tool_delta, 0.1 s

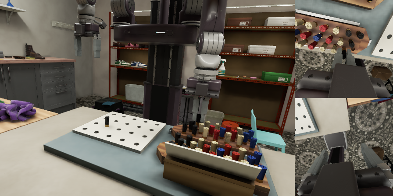R -261 22 779, 0 100 0, -91 0 42, 94. L 176 188 517, 0 100 0, -91 0 41, 13. Base. Camera 270, 2 25 97, 100 -6 0

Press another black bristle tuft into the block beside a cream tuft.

R500500500 L500500501500500500487 B500500500
